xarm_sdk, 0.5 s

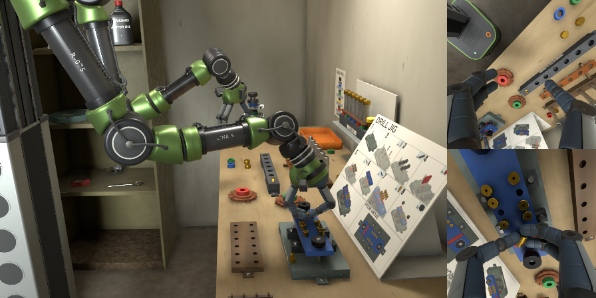R 627 -128 71, 0 0 -100, -95 30 0, 2, tips 0 -10 129, 12 7 129, -12 12 131. L 482 297 200, 0 0 -100, 77 64 0, 78, tips 0 48 146, 12 -47 147, -12 -47 147. Base. Camera 410 -1038 531, 2 96 -29, 100 -3 -4
right.set_servo_cartesian([627.4, -127.5, 70.6, 179.8, -0.1, -107.4])
right.set_gripper_position(16)
right.move_thumb(0.0, -10.4, 128.7)
right.move_index(11.5, 6.5, 129.5)
right.move_middle(-11.5, 11.7, 130.9)
left.set_servo_cartesian([482.0, 297.3, 200.5, 179.9, 0.2, 129.8])
left.set_gripper_position(527)
left.move_thumb(0.0, 48.1, 145.7)
left.move_index(11.5, -47.3, 146.6)
left.move_middle(-11.5, -47.1, 146.5)
base.move(0.0, 0.0, 0.0)

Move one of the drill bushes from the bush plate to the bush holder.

right.set_servo_cartesian([626.2, -128.5, 86.6, 179.9, 0.3, -108.4])
right.set_gripper_position(0)
right.move_thumb(0.0, -8.2, 127.5)
right.move_index(11.5, 6.9, 129.4)
right.move_middle(-11.5, 8.4, 129.8)
left.set_servo_cartesian([481.7, 297.4, 200.7, 179.8, 0.3, 129.8])
left.set_gripper_position(531)
left.move_thumb(0.0, 48.0, 145.8)
left.move_middle(-11.5, -47.5, 146.5)
base.move(0.2, -0.2, 0.0)
